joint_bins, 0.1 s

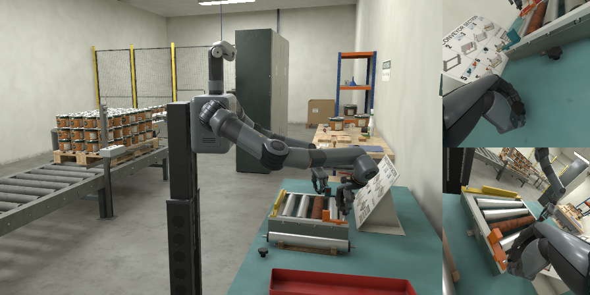R joints 52 35 -44 62 96 -86 -86, 604 -152 137, 0 0 -100, -37 93 0, 28, tips 17 25 123, 25 69 125, 6 70 124, -14 43 57. L joints 19 55 -26 69 95 -54 -68, 558 419 34, 4 2 -100, -58 81 -1, 28, tips 17 -25 123, 25 -68 124, 6 -70 124, -13 -42 57. Torso joints 810. Base. Camera 354 -1618 666, -17 97 -19, 99 17 -1

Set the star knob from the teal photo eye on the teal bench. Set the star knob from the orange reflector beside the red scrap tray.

128 128 128 128 128 128 128 35 128 126 128 128 129 128 128 129 128 128 128 128 129 127 128 127 128 128 127 34 127 133 129 129 125 129 128 126 129 128 128 128 128 128 128 128
